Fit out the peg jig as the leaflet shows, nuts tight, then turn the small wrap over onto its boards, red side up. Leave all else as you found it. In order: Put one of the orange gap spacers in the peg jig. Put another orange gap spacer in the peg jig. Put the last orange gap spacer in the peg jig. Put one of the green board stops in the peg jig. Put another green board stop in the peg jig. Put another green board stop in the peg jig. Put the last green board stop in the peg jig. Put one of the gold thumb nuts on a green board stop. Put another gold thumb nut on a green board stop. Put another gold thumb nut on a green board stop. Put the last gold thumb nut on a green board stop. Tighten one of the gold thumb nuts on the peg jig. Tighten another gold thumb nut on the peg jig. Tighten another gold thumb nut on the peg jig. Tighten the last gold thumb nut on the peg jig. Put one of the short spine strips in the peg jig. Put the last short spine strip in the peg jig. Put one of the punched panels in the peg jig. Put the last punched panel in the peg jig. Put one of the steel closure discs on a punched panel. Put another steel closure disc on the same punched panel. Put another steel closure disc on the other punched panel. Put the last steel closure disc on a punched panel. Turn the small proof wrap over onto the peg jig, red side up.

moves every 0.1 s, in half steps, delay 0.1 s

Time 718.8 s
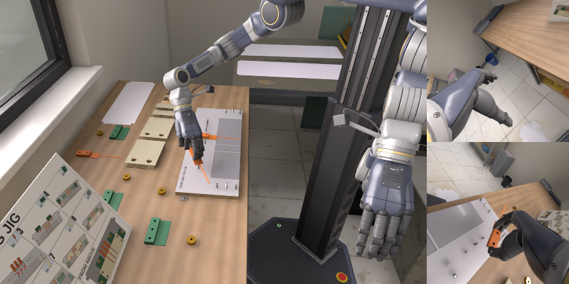C537 R486669459500600500541500409044t515515624i524575625m506575626r490543556l478542551e516613545 L573628348500600500536500593096t515512623i521394624m504394625r487393622l472396602e608641405

R508498555502432500500
R508500551500432500500
R508500549500432500500
R506500545502434500500e459468487
R507500539502434500500
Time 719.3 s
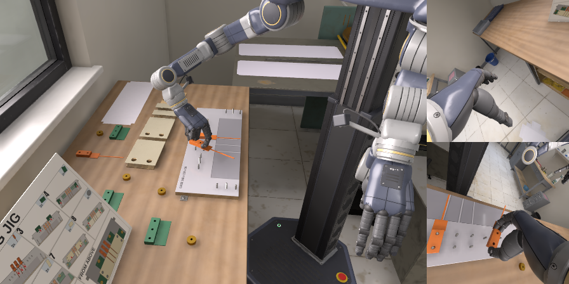C537 R488669474500600499588500453044t515515624i524575625m506575626r490543556l478542551e507606543 L573628348500600500536500593096t515512623i521394624m504394625r487393622l472396602e608641405

R507504533502446500500
R506516531502472500500
R504520524502490500500
R505518512
R504514502
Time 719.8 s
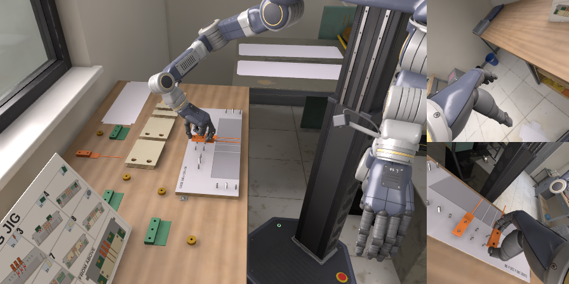C537 R489672483500600500600500490044t515515624i524575625m506575626r490543556l478542551e503602542 L573628348500600500536500593096t515512623i521394624m504394625r487393622l472396602e608641405

R502512500
R502508500
R502504500
hold
hold
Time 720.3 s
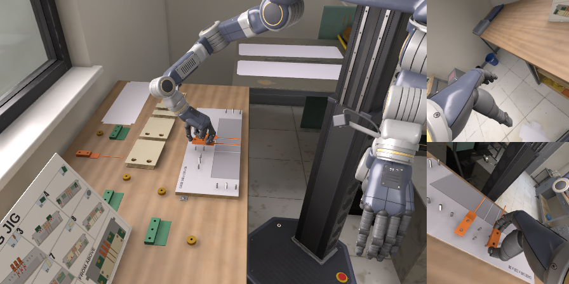C537 R489676483500600501600500490044t515515624i524575625m506575626r490543556l478542551e503604541 L573628348500600500536500593096t515512623i521394624m504394625r487393622l472396602e608641405

hold
hold
R502498498
hold
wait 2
R504508500498502500500
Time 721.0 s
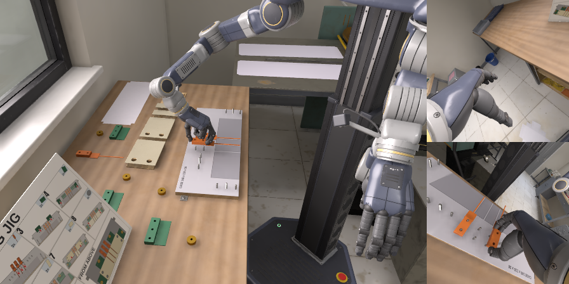C537 R489676483500600501600500490044t515515624i524575625m506575626r490543556l478542551e503604541 L573628348500600500536500593096t515512623i521394624m504394625r487393622l472396602e608641405

R504516498
R504520500
R504518500
R502516500500500502500
R502518500e498502496
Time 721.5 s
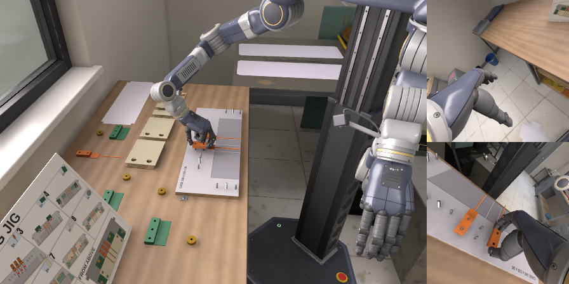C537 R489680483500600500599500489044t515515624i524575625m506575626r490543556l478542551e504606540 L573628348500600500536500593096t515512623i521394624m504394625r487393622l472396602e608641405

R502518498e497502494
R502514498e498504494
R502508498
hold
hold
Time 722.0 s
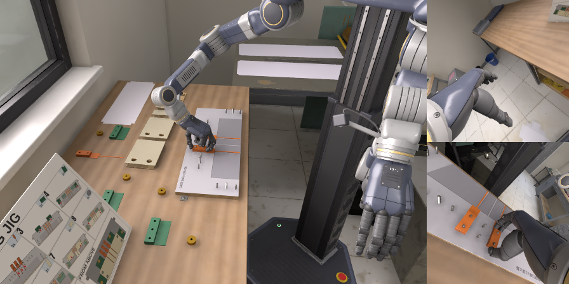C537 R489684483500600500599500489044t515515624i524575625m506575626r490543556l478542551e504607539 L573628349500600500536500593096t515512623i521394624m504394625r487393622l472396602e608641405

hold
Rt500512498i499494499m500494498
Rt500501500i500499500m500499500
Rt500499500i500502500m500502500
Rt500498500i500503500m500503500
Rt500497500i500504500m500504500
Rt500494500i500507500m500508500r500499502l500499502
Rt500496500m500506500r500497503l500499504
Rt500498500r500498506l500499503
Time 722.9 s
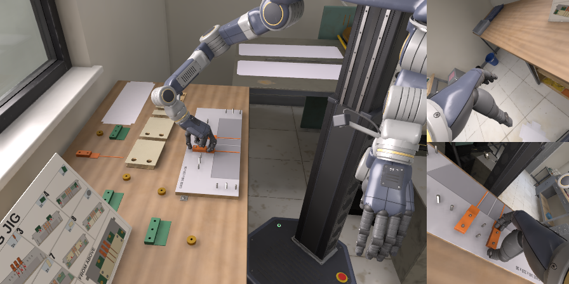C537 R489684483500600500599500489057t515510625i524581626m506582626r490542557l478541552e504607539 L573628348500600500536500593096t515512623i521394624m504394625r487393622l472396602e608641405

Rt500501500r500499504l501498503
Rl501498503
R502488500r500500502l501499503
R502470500r500500502
R502444500r500500502l500500502
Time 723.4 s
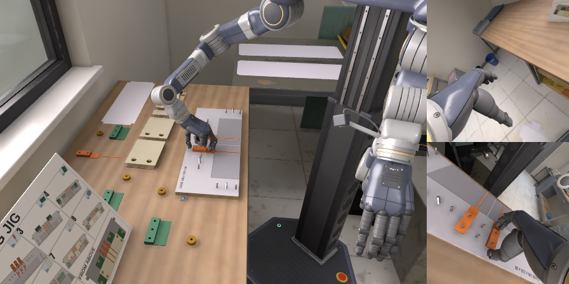C537 R489681483500600500599500489059t515510625i524584625m506584626r490540563l479539558e504606540 L573628348500600500536500593096t515512623i521394624m504394625r487393622l472396602e608641405

R504420500r500500502e494468520
R502404502r500500502l500500502e490460521
R502396500r500500502e490458519
R502394500e483442517
R502394500e477426514
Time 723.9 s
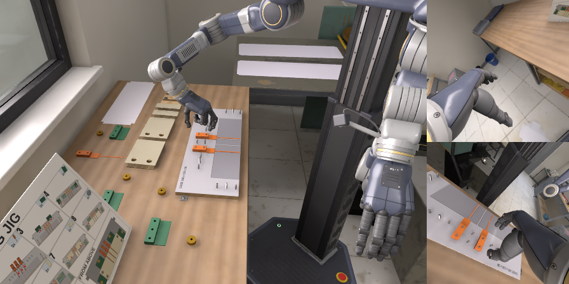C537 R489658483499600500599501489059t515510625i524584625m506584626r490540565l478539560e502598545 L573628349500600500536500593096t515512623i521394624m504394625r487393622l472396602e608641405

R502398500e479420512
R502402500e481416508
R502416498e484418503
R504440498e490438499
R502464498e496468500
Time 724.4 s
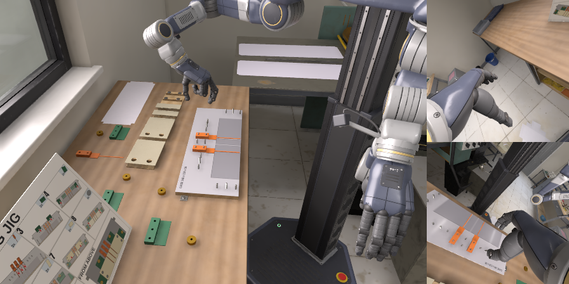C537 R489632483499600500599501489059t515510625i524584625m506584626r490540566l478539560e498576548 L573628349500600500536500593096t515512623i521394624m504394625r487393622l472396602e608641405

R502486500e500490502
hold
hold
hold
R502502500 L502502500
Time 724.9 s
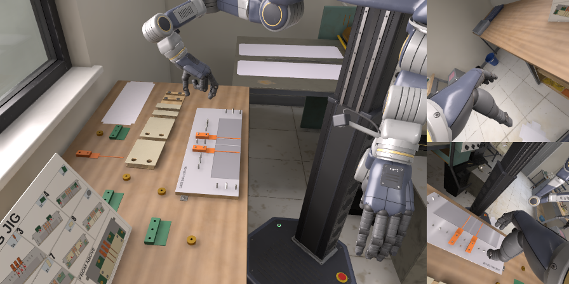C537 R489629483500600500599500489059t515510625i524584625m506584626r490540566l478539560e497571549 L573628348500600500536500593096t515512623i521394624m504394625r487393622l472396602e607642405

R502510500e498512498 L502512500e504508504
R502522500e498526498 L504524500e502522502
R504534500e498536498 L504536500e500536500
R504544498e498544498 L502544500e504542502
R502550498e498548498 L502550500e507542509
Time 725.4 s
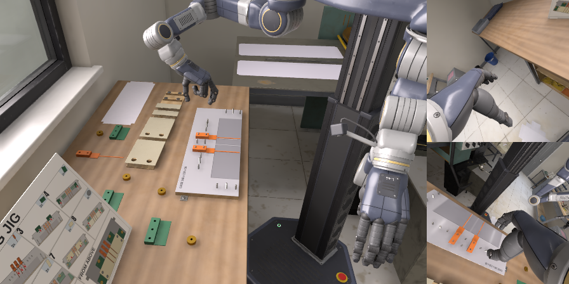C537 R489636483500600500599500489059t515510625i524584625m506584626r490540566l478539560e497576548 L573635349500600500536500593096t515512623i521394624m504394625r487393622l472396602e608646406

R502544500e500544498 L502546500e503540506
R504538500e500540500 L502540500e500540500
R504538500e500538500 L504538500e498540498
R502538500e500540500 L504538500e498540498
R502538500e500540500 L502538500e498540498
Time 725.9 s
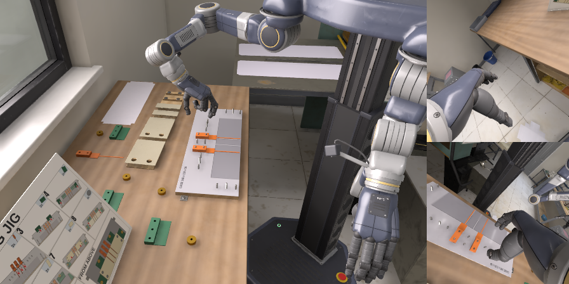C537 R490649483500600500599500489059t515510625i524584625m506584626r490540566l478539560e497589548 L573647349500600500536500593096t515512623i521394624m504394625r487393622l472396602e609658407

R502538500e500540500 L502538500e498540498
R502540500e500540500 L502542500e500540500
R502538500e500540500 L502540500e498540498
R504540500e500542500 L502540500e500540498
R504538500e500540500 L504540498e500540500
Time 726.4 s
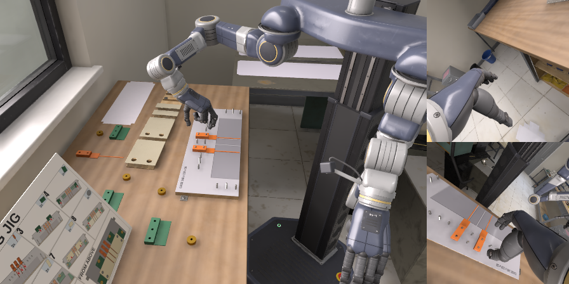C537 R489660483500600500599500489059t515510625i524584625m506584626r490540566l478539560e497600548 L573658349500600500536500593096t515512623i521394624m504394625r487393622l472396602e609670407

R502538500e498540498 L504540500e498540500
R502532500e498536498 L502534500e493540493
R502522500e498528500 L502522500e487532485
R502510500 L502510500e493516489
hold
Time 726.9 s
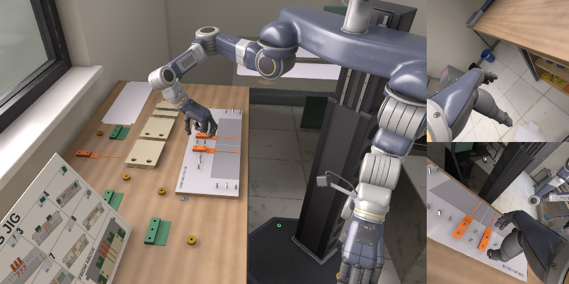C537 R489669483500600500599500489059t515510625i524584625m506584626r490540566l478539560e497610548 L573667349500600500536500593096t515512623i521394624m504394625r487393622l472396602e608680405

hold
hold
hold
R488500499500514500500t500498500i500502500m500502500
R472500498500528500500
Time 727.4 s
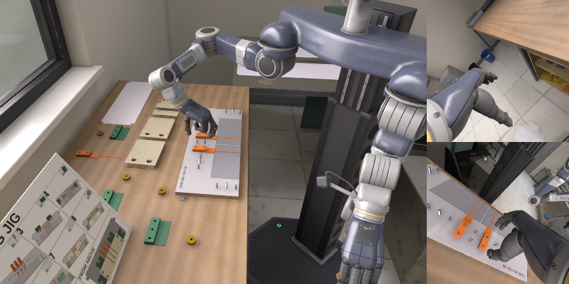C537 R489669483500600500599500488059t515510625i524584625m506584626r490540566l478539560e497611548 L573667349500600500536500593096t515512623i521394624m504394625r487393622l472396602e608681405

R454500498500544500500
R440500499500556500500e509504509
R432498498500562500500e509502509
R430498496500564502500e509502509
R430500496500566502500e509502509
